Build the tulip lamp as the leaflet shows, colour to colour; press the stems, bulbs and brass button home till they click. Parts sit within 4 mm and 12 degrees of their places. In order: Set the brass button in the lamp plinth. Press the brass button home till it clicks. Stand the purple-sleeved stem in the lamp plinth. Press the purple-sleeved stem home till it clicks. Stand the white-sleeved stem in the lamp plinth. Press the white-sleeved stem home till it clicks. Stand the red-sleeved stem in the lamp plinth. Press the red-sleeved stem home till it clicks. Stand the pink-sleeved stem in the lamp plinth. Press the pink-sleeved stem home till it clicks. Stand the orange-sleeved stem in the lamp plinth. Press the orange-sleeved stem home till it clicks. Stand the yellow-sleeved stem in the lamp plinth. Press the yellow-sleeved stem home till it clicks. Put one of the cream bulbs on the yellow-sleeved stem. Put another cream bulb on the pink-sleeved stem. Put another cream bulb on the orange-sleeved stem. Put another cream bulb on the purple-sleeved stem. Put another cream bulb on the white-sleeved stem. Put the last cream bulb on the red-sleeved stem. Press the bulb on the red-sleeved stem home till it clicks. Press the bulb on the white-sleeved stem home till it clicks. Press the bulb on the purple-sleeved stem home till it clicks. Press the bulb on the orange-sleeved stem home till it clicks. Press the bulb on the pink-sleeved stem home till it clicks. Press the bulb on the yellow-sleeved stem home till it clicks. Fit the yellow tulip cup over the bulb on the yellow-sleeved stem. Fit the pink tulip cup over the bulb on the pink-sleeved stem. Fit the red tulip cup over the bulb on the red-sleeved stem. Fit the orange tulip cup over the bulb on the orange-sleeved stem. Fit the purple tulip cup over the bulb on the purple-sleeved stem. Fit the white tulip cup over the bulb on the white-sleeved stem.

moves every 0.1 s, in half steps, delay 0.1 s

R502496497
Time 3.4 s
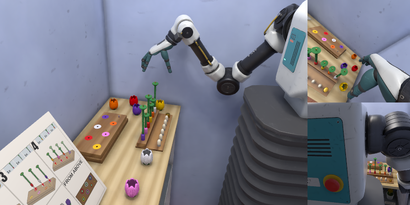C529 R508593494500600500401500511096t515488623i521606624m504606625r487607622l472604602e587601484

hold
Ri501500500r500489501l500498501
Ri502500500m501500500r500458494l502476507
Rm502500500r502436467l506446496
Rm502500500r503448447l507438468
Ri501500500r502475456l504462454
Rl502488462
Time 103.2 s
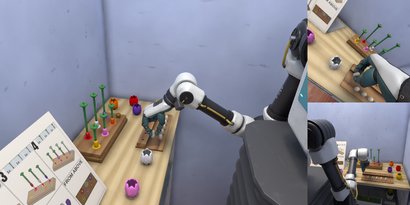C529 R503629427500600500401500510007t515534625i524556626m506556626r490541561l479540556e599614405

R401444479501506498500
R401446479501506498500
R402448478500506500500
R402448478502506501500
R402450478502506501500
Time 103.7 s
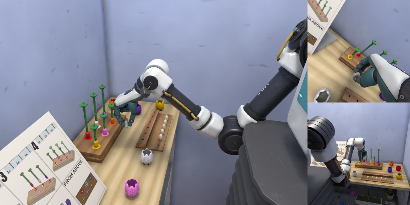C529 R478616422501600499401501516007t515534625i524556626m506556626r490541561l479540556e567607394

R402450478502506501500
R409458478500506503500
R424472482500506503500
R448490486
R472504491500504500500
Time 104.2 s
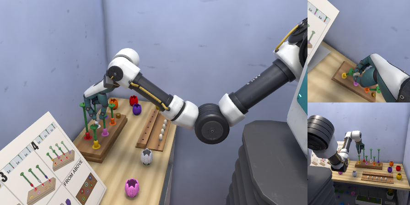C529 R455607417500600500402500520007t515534625i524556626m506556626r490541561l479540556e547594389

R491510496500504500500
R500504497
hold
hold
hold
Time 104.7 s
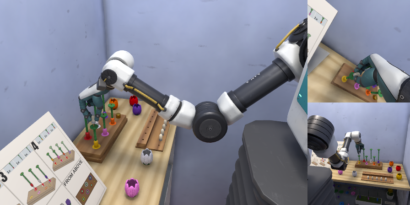C529 R453609416500600500402500522007t515534625i524556626m506556626r490541561l479540556e545592388

hold
hold
R504496498
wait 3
R501500498
R501504498
R501508498
R501508498
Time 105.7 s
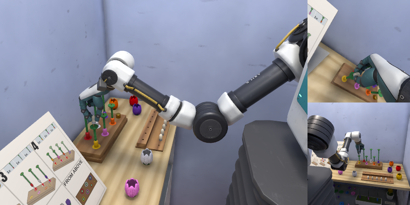C529 R453609416500600500402500522007t515534625i524556626m506556626r490541561l479540556e545592388

R501508498
R504508498
hold
R501500498
hold
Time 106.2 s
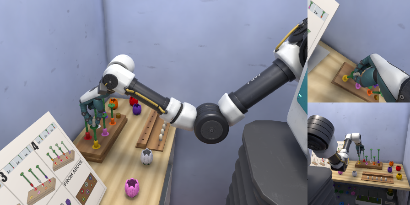C529 R453612416500600500402500522007t515534625i524556626m506556626r490541561l479540556e546593388

hold
hold
Rt500502499i500499500m500498499
R502494497t499500500i500499500m500499500
Rt500498500i500502500m500502500
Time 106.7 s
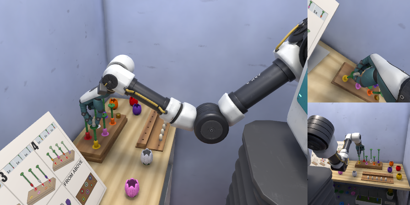C529 R453612417500600500402500522007t516534625i524556626m506556626r490541561l479540556e546593388

Rt500496500i500505500m500505500
Rt500490499i500512499m500513499r500500501l500500501
Rt500491500i500513500m500513499r500500502l500500502
Rt500494500i500509500m500508499l500499503
Rr500500502
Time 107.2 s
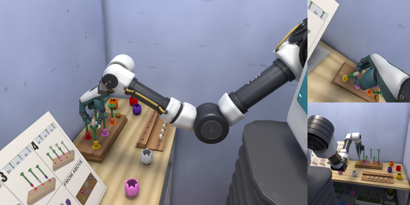C529 R453612417500600500402500522026t515526624i524566625m506567626r490541562l479540556e546593388

Rr500500502
Rl500500501
R501492498t500501500r500500502l500500501
R501484498r500499501
R501472498
R502464497
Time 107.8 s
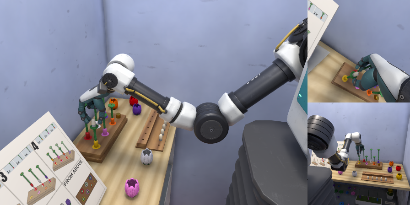C529 R453611417500600500402500522031t515524625i524570626m506570625r490541565l479539559e546593388

R507460498
R516464502500500503500
R537478510500498503500r500500501
R566500521
R587518530
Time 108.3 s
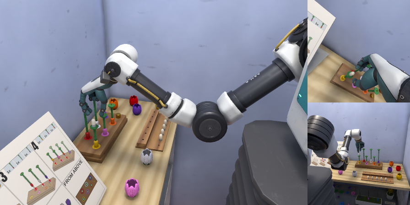C529 R456603418499600500402499522031t515524625i524570626m506570625r490540566l479539559e546593389

R598534532
R601544532
R601548532
R599550531
R599552531
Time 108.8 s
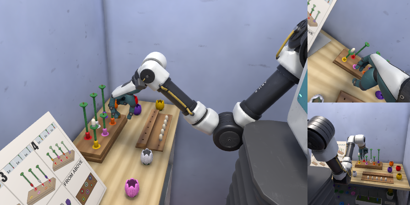C529 R480613426499600500402499521031t515524625i524570626m506570625r490540566l479539559e566606397

R599554528501498498500
R599554528
R591556528
R584558524500498497500
R561552518
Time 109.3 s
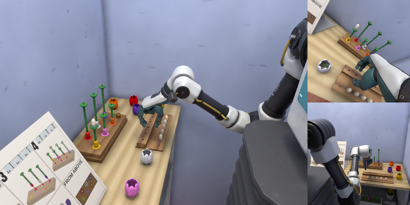C529 R505627434499600501402499521031t515524625i524570626m506570625r490540566l479539559e599612412

R536540509
R513526502
R501512498500500500500
hold
hold
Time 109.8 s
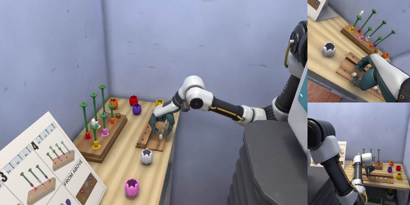C529 R514636437500600500402500520031t515524625i524570626m506570625r490540566l479539559e613610418

hold
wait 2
R497498498
hold
R498498499
hold
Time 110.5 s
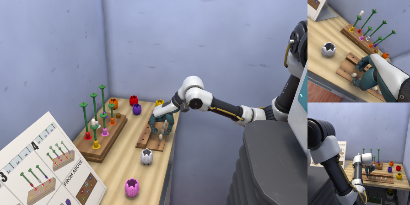C529 R513637437500600500402500520031t515524625i524570626m506570625r490540566l479539559e612610417

hold
hold
R498508499t500506500i500495500m500495500
R498518499
R500522497i500494500
R500520497t500505500i500494500m500495500
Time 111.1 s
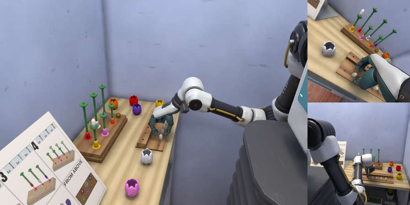C529 R513639438500600500402500520023t515528625i524566626m506566625r490540566l479539559e613610417

R500516497t500504500i500494500m500495500
R500510497t500505500i500494500
Rt499505500i500494500m500495500
Rt499505500i500494500m500495500
R498498499t500503500i500494500
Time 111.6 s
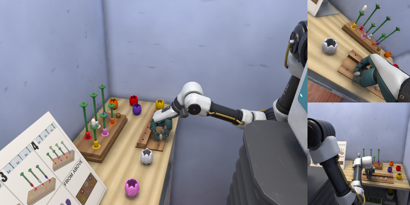C529 R513642437500600500402500520009t515535625i524558626m506560625r490540566l479539559e613610415

Rt500504499i499498499m500499499r500500499
Rt501506498i499498499m500499499r500500497l500500498
hold
Ri499498499r500500497l501500497
R500494497m500498499r500500498
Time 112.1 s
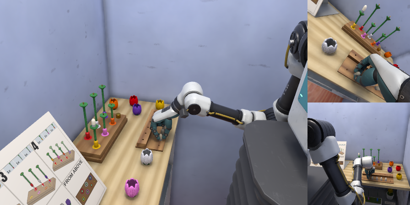C529 R513642437500600500402500520007t515536625i524556626m506559625r491540564l478539558e613610415

R500488497
R498480499r499501498l500501499
R498474499
R494468498
R487462498
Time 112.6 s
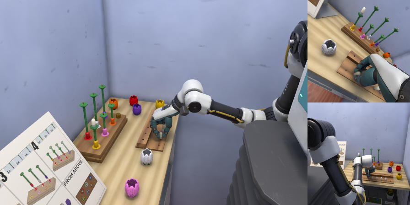C529 R513639437500600500402500520007t515536625i524556626m506559625r490541561l479540556e613610416

R470456497
R445448497
R422444498500502500500
R411444496
R404444496
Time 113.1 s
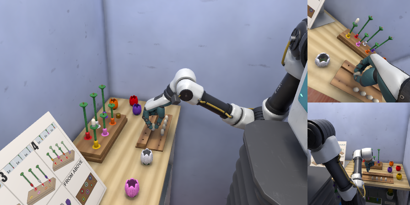C529 R503628437500600500402500520007t515536625i524556626m506559625r490541561l479540555e598611415

R405446494
R406448496
R406448496
R406448496
R406448496502502501500
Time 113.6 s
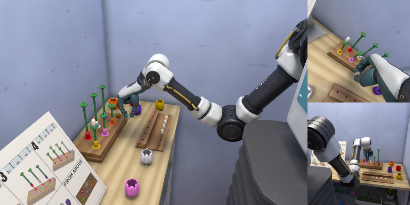C529 R479616437500600500402500520007t515536625i524556626m506559625r490541561l479540555e568605408

R415458494
R428470494
R449486495
R474502498
R491508498
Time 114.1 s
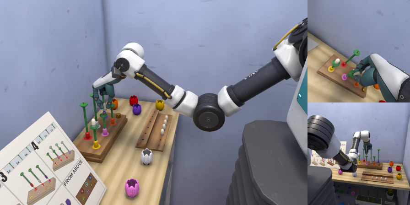C529 R459607436500600500402500521007t515536625i524556626m506559625r490541561l479540555e548593404

hold
hold
hold
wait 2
R504496495
Rt500504499l500500499
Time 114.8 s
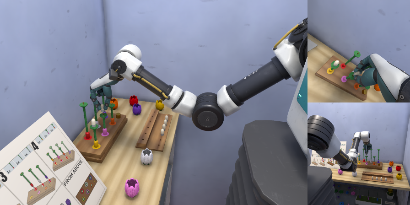C529 R457609436500600500402500521007t515536625i524556626m506559625r490541561l479540555e548593404

R504496498500502500500
hold
hold
hold
R502502497
R502506497
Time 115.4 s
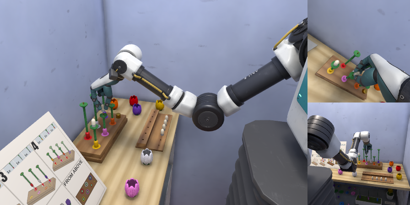C529 R458609436500600500402500522007t515536625i524556626m506559625r490541561l478540555e548593404

R502508497
R500508497
R500508497
R501508498
hold
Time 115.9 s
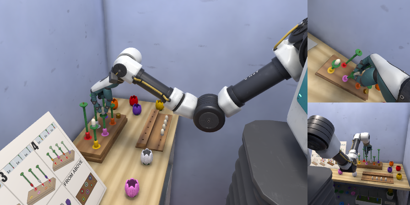C529 R457612436500600500402500522007t515536625i524556626m506559625r490541561l478540555e549594403

hold
hold
Rt500503499i500498499
Rt500501500i500499500m500499500
R502494497t500499500i500501500m500501500
Rt500497500i500504500m500504500
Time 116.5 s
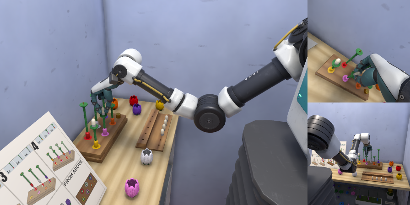C529 R458612436500600500402500522007t515536625i524556626m506559625r490541561l478540555e549594404

Rt500495500i500506500m500506500
Rt500488500i500514500m500513500r500500502l500500502
Rt500491500i500511500m500507500r500499503
Ri500506500r500499504l500500502
Rr500500502l500500502
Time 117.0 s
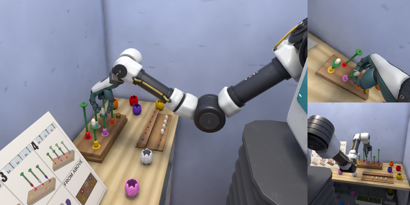C529 R458612436500600500402500522029t515526625i524569626m506570626r490540562l478540556e549594403

Rr500500502
hold
Rl501500501
Rr500500501
R501488498l501499501
R501478498
R501466498
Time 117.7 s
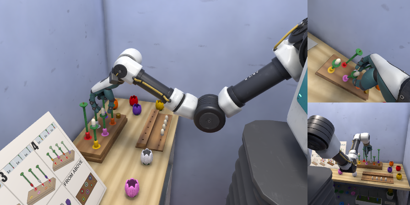C529 R458612436500600500402500522031t515524625i524569626m506570625r490540566l479540559e549594403

R504460498
R512462501499498502500
R524470505
R551488515
R577506524499500502500
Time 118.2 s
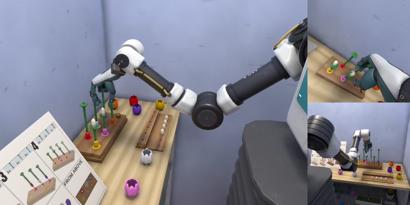C529 R459604436499600500402499521031t515524625i524569626m506570625r490540566l479539559e548593405

R593526529
R600538529
R600546529500498500500
R600550529
R599552528501500498500
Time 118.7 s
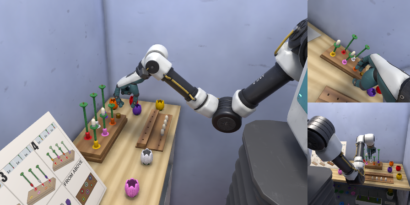C529 R482611444498600500402498521031t515524625i524569626m506570625r490540566l479539559e571603418

R599554528
R596554528501498498500
R593554526500498497500
R585556523500498497500
R573556519
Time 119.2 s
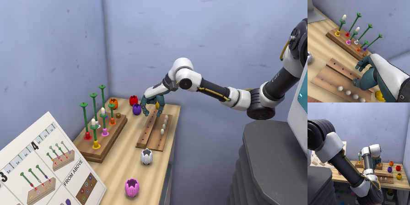C529 R506626452499600501402499520031t515524625i524569626m506570625r490540566l479539559e607600436

R548548513
R521534505
R504518501
hold
hold
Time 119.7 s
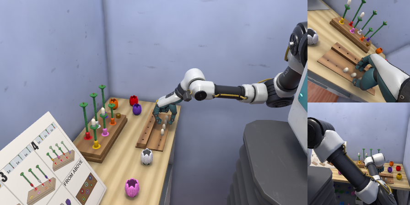C529 R517636455500600500402500520031t515524625i524569626m506570625r490540566l479539559e621593442

hold
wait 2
R497498498
hold
R497498498
hold
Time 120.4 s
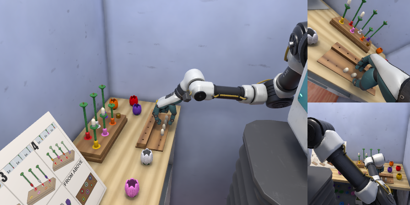C529 R517637455500600500402500520031t515524625i524569626m506570625r490540566l479539559e621594442

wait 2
R498508499t500507500i500493500m500495500
R497518498
R498522496t500507500i500493500m500495500
R500520497t500506500i500493500m500495500
R501514498t500506500i500493500m500495500
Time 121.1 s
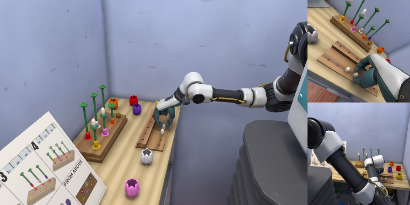C529 R517640455500600500402500520017t515531625i524562626m506564625r490540566l479539559e620596439

R500510500t500506500i500493500m500495500
Rt500506499i500492499m500495499
Rt500501499i499497499m500495500
Rt500503499i499496499m500499500
Rt501508498i499496499m500499499r500501498l500500499
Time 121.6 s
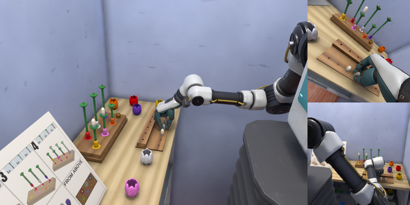C529 R517642455500600500402500520007t514535625i524555626m506558626r490540566l479539559e620597437

Rr500500497l500500498
R500498497t501507498l500500497
Rm500498499r500500497
R498494499
R498488499
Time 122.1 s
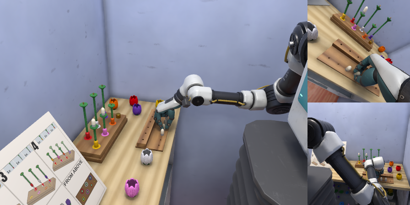C529 R517642455500600500402500520006t515536625i525554626m506559625r490540563l478539556e620597437

R498480499m500497499r500501498l500501499
R500474497
R495468496
R487464498
R467456498
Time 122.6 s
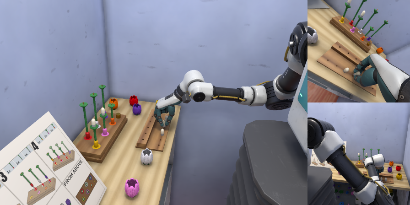C529 R517637455500600500402500520006t515536625i525554626m506559625r490541561l478540555e620595440

R444448499498500499500
R424444499
R411444499500502500500
R405446497
R405446497
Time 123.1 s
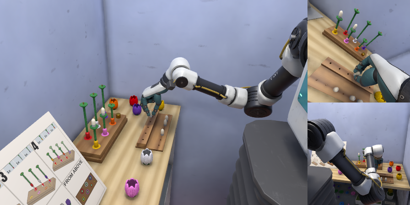C529 R500624455500600499402500521006t515536625i525554626m506559625r490541561l478540555e601600436

R407446498
R407448498
R405448497
R407450498
R414458499502502501500
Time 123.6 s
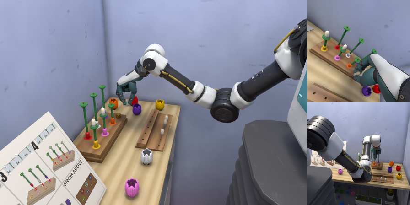C529 R475612455500600499402500520006t515536625i525554626m506559625r490541561l478540555e568599425

R430470498
R451486496
R475502497
R493508500
R498504499
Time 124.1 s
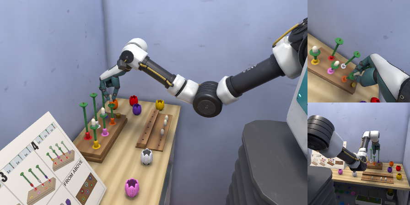C529 R462609455500600500402500521006t515536625i525554626m506559625r490541561l478540555e552590420

hold
Rt502506499i498496498
R502496497
hold
R504500498
